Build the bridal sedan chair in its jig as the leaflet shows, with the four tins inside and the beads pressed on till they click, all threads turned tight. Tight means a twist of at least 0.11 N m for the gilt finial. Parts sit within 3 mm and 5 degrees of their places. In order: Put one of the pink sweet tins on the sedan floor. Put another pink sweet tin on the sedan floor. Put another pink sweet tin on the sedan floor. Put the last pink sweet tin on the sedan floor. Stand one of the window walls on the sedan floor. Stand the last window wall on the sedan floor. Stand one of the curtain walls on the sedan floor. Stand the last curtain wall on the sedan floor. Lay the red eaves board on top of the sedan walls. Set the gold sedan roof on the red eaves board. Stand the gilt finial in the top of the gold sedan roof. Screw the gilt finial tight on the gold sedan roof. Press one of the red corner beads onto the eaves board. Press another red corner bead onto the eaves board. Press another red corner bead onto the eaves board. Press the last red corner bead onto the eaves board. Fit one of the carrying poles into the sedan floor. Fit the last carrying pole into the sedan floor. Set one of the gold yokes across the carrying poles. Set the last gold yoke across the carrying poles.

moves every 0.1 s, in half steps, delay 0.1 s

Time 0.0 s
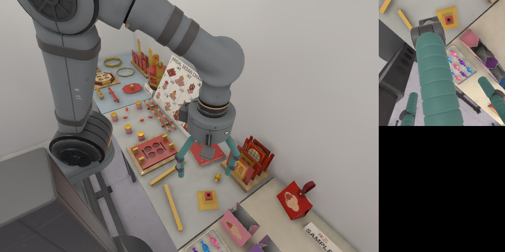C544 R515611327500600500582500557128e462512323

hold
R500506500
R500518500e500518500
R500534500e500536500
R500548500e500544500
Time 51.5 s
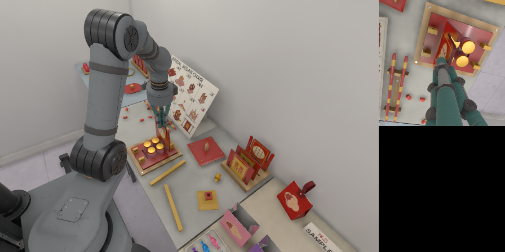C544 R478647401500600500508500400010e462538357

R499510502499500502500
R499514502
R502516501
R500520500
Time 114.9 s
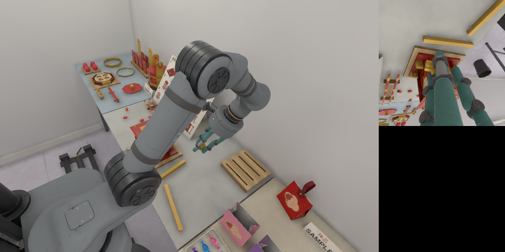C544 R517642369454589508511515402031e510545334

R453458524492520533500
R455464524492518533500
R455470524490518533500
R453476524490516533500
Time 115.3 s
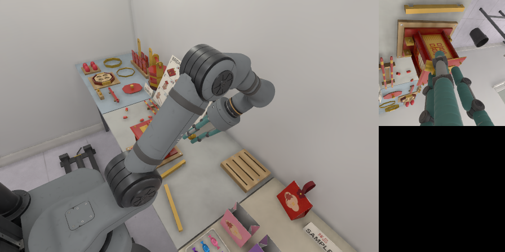C544 R507633374436576511494510401031e512547336

R453480524490516533500
R455484524489514532500
R456488523487514531500
R455492524487512531500
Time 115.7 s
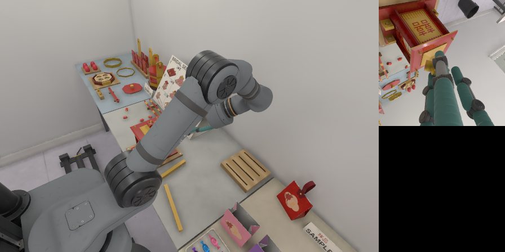C544 R497628379421560514481499402031e516551339

R456492523486512533500
R456492523486510533500
R456492523487510531500
R456492523485508531500
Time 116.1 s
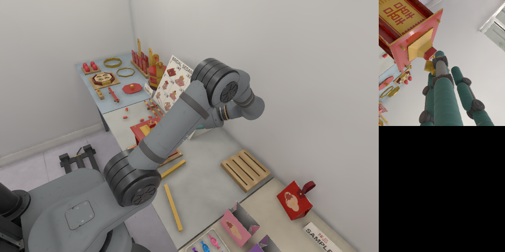C544 R487627384410541516475483405031e518558345

R456492523484508533500
R458492523484506533500
R458494523482504532500
R460492524483504530500
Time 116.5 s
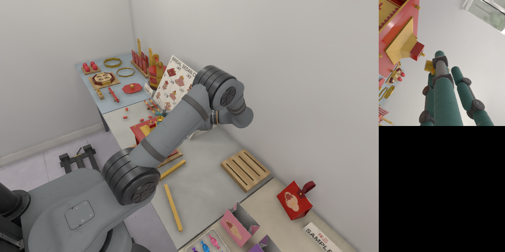C544 R478625389404521518476466409031e520565351

R464494519486502527500
R471498515490502522500
R482512508493502514500
R490522503495500507500
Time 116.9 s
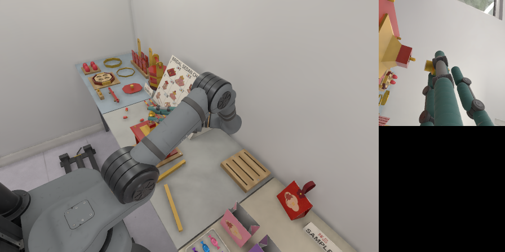C544 R470624394402503518483452414031e519573357

R497518501
hold
hold
hold
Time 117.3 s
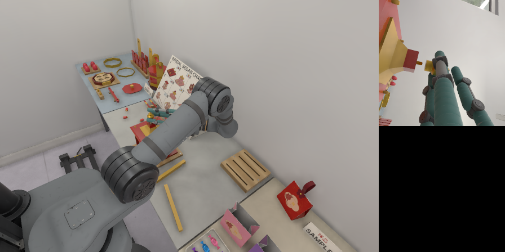C544 R469627394402500518484450415031e519577359

R500504500
R500508500500502500500
R498510499
R500510500
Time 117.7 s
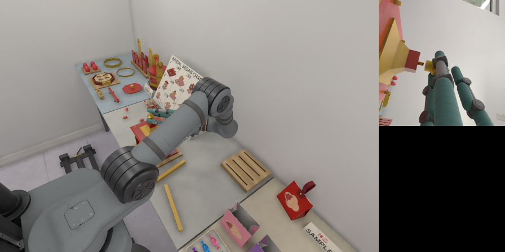C544 R469628394402500518484450415031e520577359

R500510500
R500510500
R500506500
hold
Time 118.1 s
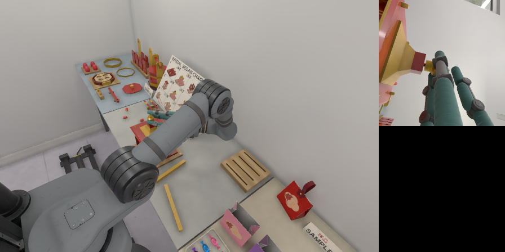C544 R469630394402500519484450415031e520579359

hold
R500502500500498500515
hold
R500502500
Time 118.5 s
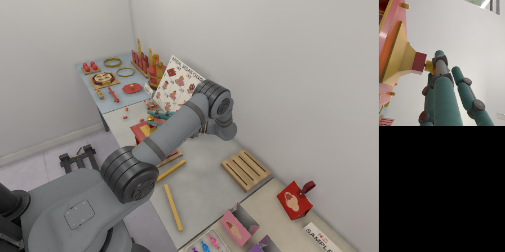C544 R469630394402500518484450415036e520579359

hold
hold
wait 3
R500500500499500491500
R498498499497500484500
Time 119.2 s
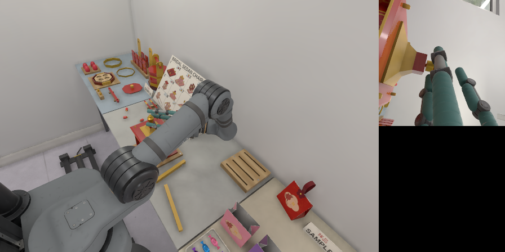C544 R469630394402500518484450415046e520579359

R498498499497502480500
R497498501497500480500
R497498501495500477500
R497500501495500477500
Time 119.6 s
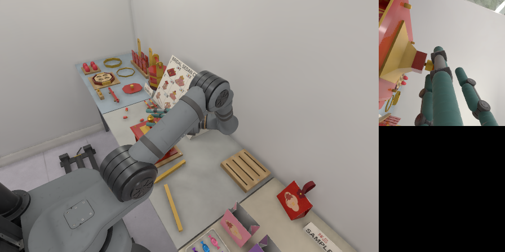C544 R469630394403514519477451416046e517571357

R498498499495500477500
R498498499495500479500
R497498501495500477500
R499498502497500478500
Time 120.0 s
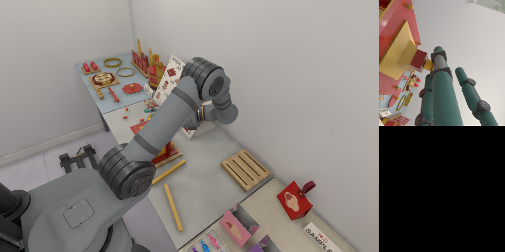C544 R468630394406530518469452418047e511561355

R500498500497500478500
R498500499495500479500
R498498499495500479500
R498498499495498477500
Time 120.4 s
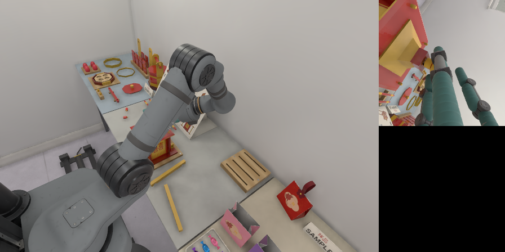C544 R468629394413546517461456419047e504552353

R500500500495498477500
R499500502495500477500
R497500501495500477500
R498500499495500477500
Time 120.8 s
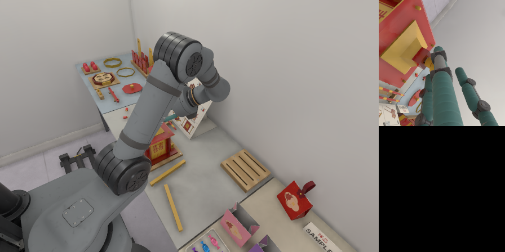C544 R468629394422560515454460421046e496545350

R500500500495500477500
R500500500495500479500
R500502500497500480500
R500502500497500478500
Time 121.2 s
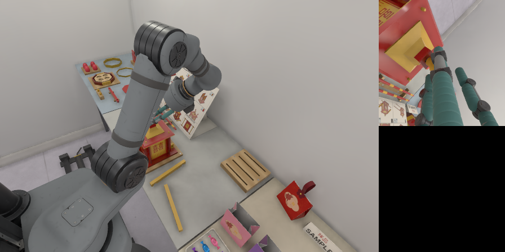C544 R467629394433573513448465422046e488540348

R500502500495500477500
R498502499495500477500
R500502500495498477500
R499502502495498477500
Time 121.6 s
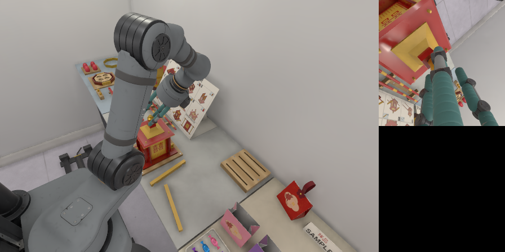C544 R467630394446584511442473423046e479536345

R499504502495500477500
R500504500495500477500
R501504498495500479500
R500502500495500479500
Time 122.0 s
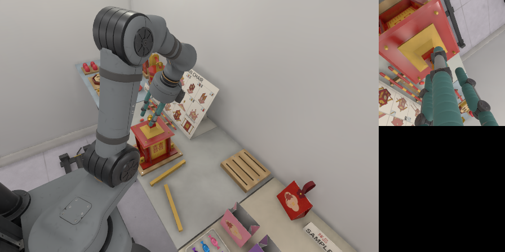C544 R467630394461592507439480424047e471534344

R500502500495500477500
R500502500495500477500
R500504500495500477500
R500504500495500477500
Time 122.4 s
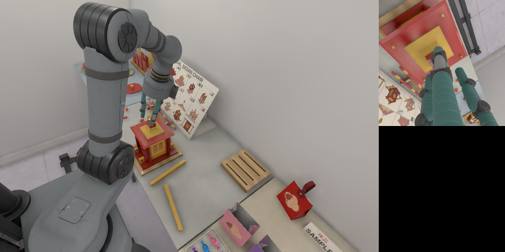C544 R467631394476597504436488424047e464532343

R500502500495500477500
R500502500495500477500
R500502500496498482500
R500502500496500486500
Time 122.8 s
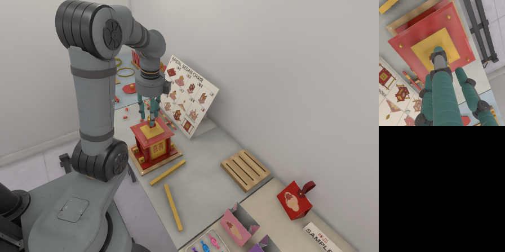C544 R468631394493600501435496424047e456532343

R502500501499500491500
R501500498
hold
hold
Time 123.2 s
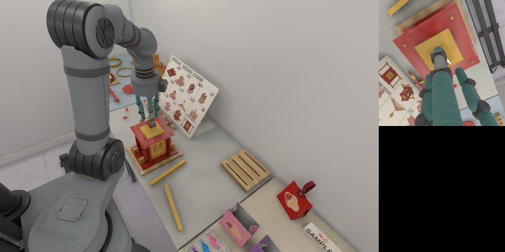C544 R468632394500600500435500424046e454532343

R499500502499500502490
R500500500499496502500
R500502500500472500500
R500502500500446500500
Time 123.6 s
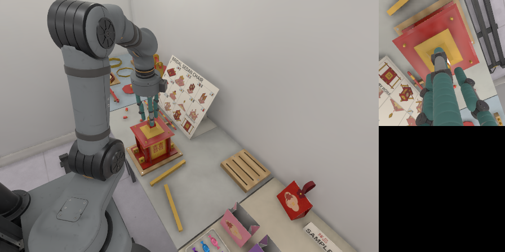C544 R468632394499600499436499424040e454532343

R500500500500420500500
R502498501500402500500
R500500500500394500500
R500500500502394501500
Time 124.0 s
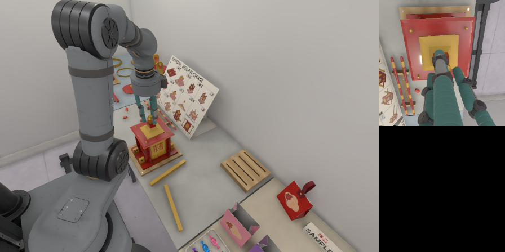C544 R468632394500600499485499401036e456532343

R500500500502394501500
R500500500499392502500
R500500500499392502500
R500500500500394500500
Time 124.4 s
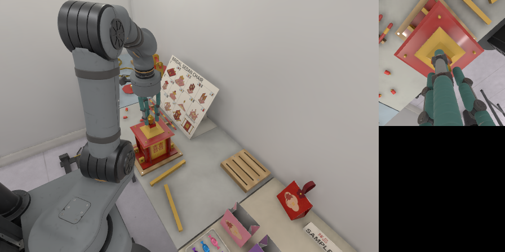C544 R468632394500600500560500420036e459532342

R500500500500394500500
R500500500500392500500
R500500500500392500500
R500500500499394502500
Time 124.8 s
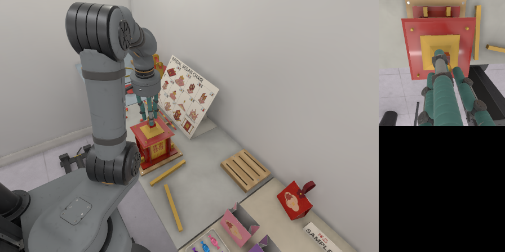C544 R468632394500600499599500487036e462532342

R500500500499394502500
R500500500502394501500
R500500500502392501500
R500500500500392500500
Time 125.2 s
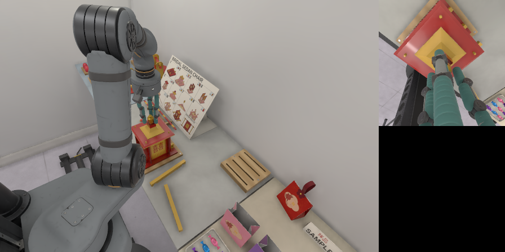C544 R468632394500600500579500562036e465533341

R500500500500394500500
R500500500500394500500
R500500500500392500500
R500500500500394500500
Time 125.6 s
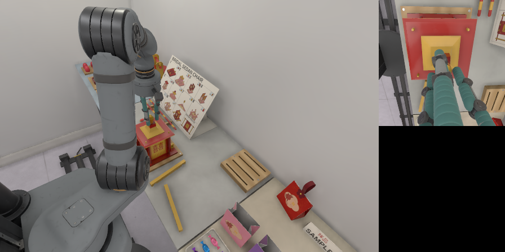C544 R468632394500600500511500599036e467533341

R500500500500406500500
R500500500500420500500
R500500500500440500500
R500500500500460500500
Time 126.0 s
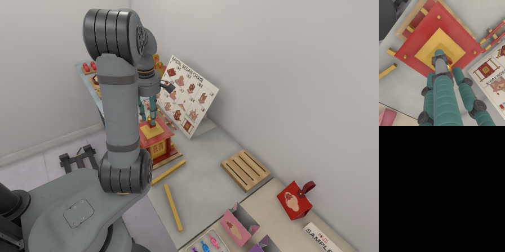C544 R468632394500600499444500583036e468534341

R500500500500480500500
hold
hold
R500500500500502500485
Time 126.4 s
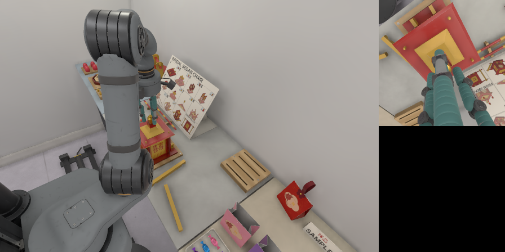C544 R468632394500600499429500571036e468534341

hold
hold
hold
hold
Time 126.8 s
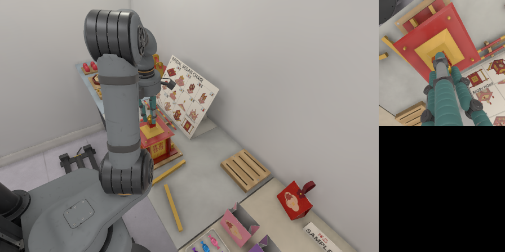C544 R468632394500600499430500571027e468534341

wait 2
R500502500
R500502500500504500500
R500502500500526500500
R500502500500554500500
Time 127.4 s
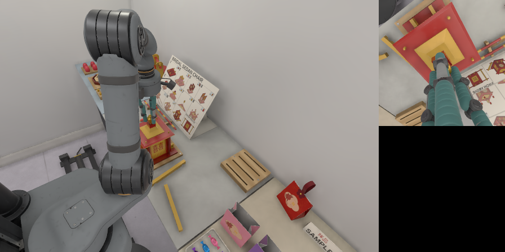C544 R468632394500600499431500572026e468534341

R500502500500580500500
R500502500500598500500
R500502500500606500500
R500502500499608502500e486496504
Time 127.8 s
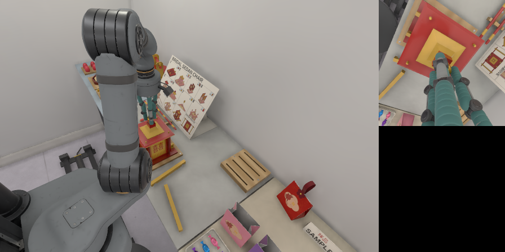C544 R468632394500600500478500597026e468534341

R500502500500608500500
R500502500498608499500
R500502500500608500500
R500502500500610500500
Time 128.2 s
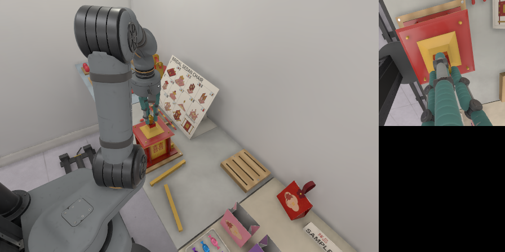C544 R468632394500600500554501584026e465533341

R500502500500608500500
R500502500500608500500
R500502500499608502500
R500502500499608502500
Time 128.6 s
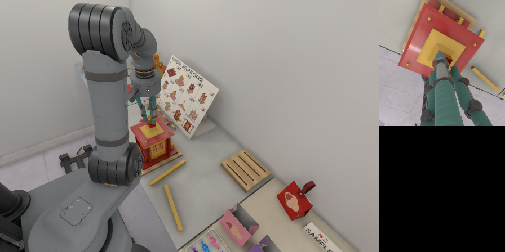C544 R468632394500600500598500519026e462532341

R500502500498608499500
R500502500498608499500
R500502500500608500500
R500502500500606500500
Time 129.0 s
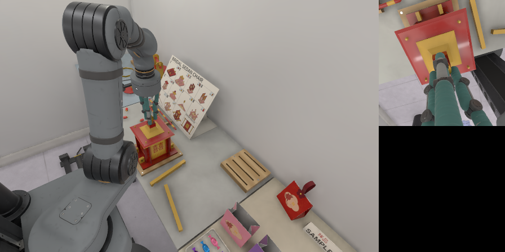C544 R468632394500600499582500442026e460532342

R500502500500606500500
R500502500500608500500
R500500500498608499500
R500500500498608499500
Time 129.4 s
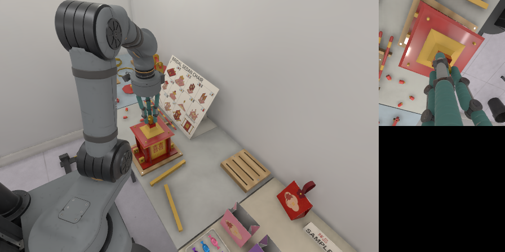C544 R468632394500600500516500401026e457532343

R500500500500608500500
R500500500500608500500
R500500500500608500500
R500500500498608499500
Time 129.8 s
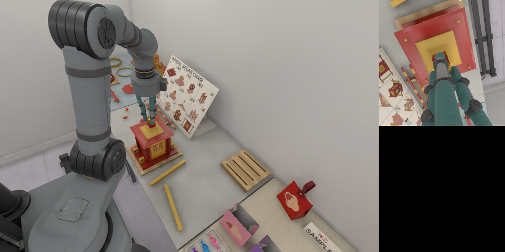C544 R468632394499600500440499420026e454532343

R500500500498606499500
R502500501500606500500
R500500500500596500500
R500500500498582499500
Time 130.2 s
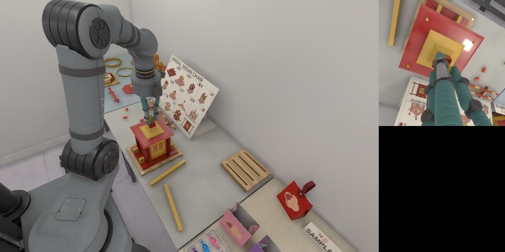C544 R468632394499600500401499487026e451532344

R500500500498560499500
R500500500500540500500
R501500498500520500500
hold
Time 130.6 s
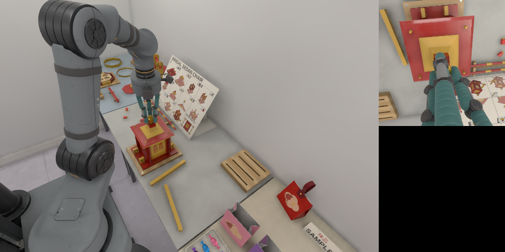C544 R468632394499600500406500533026e449532345

hold
R500500500500500500510
hold
hold
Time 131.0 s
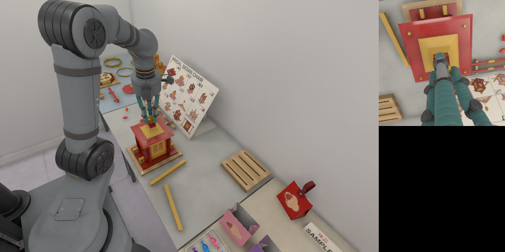C544 R468632394499600500407500536026e449532345

hold
R500500500500494500500
R500500500500472500500
R500500500500446500500
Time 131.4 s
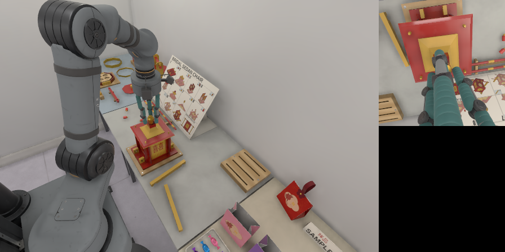C544 R468632394499600500406500535036e449532345

R500500500500422500500
R500500500500404500500
R500500500500396500500
R500500500500394500500
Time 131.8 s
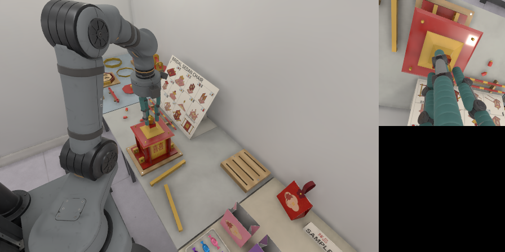C544 R468632394500600499402500482036e451532344

R500500500500394500500
R500500500501394503500
R500500500501394503500
R500500500500394500500
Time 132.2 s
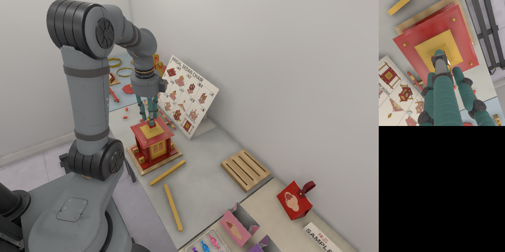C544 R468632394500600499444499417036e454532344

R500500500500396500500
R500500500500396500500
R502500501501394503500
R500500500501394503500
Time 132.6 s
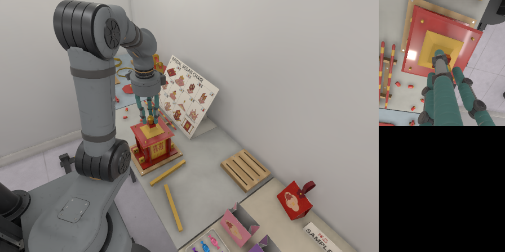C544 R468632394500600499518499402036e457532343

R500500500500396500500
R500500500500394500500
R499500502500394500500
R500500500500394500500
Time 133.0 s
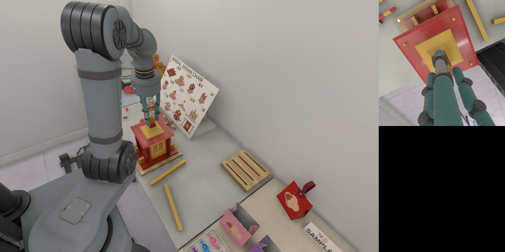C544 R468632394500600499583500444036e460532342

R500500500500394500500
R500500500499396502500
R500500500499396502500
R500500500499394502500
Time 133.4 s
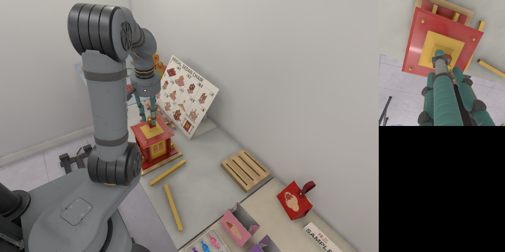C544 R468632394500600500598500519036e463532342

R498500499500394500500
R500500500502394501500
R500500500502394501500
R500500500500394500500
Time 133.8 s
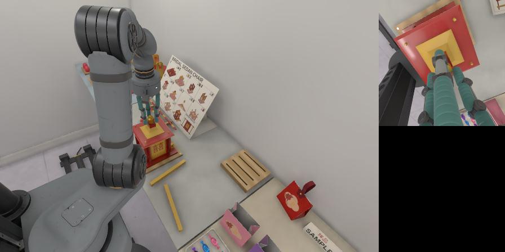C544 R468632394500600500556500583036e465533341

R500500500500396500500
R500500500500398500500
R500500500500406500500
R500500500500420500500
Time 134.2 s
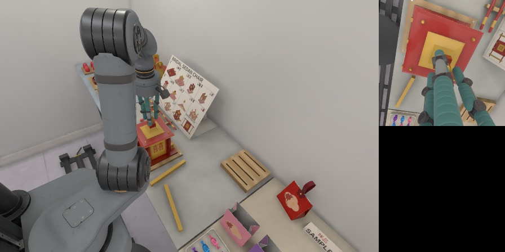C544 R468632394500600500482500598036e467534341

R500500500500440500500
R500500500500462500500
R500500500500480500500
hold
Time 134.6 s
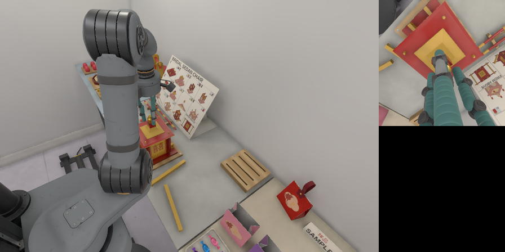C544 R468632394500600499440500580036e468534341

hold
R500500500500502500486
hold
hold
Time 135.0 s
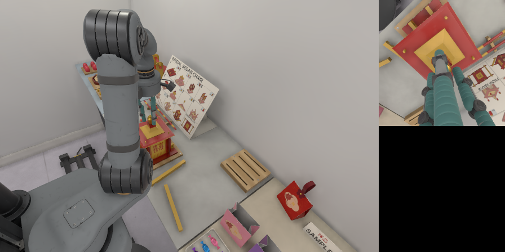C544 R468632394500600499437500578035e468534341

hold
hold
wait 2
R500502500
R500502500500504500500
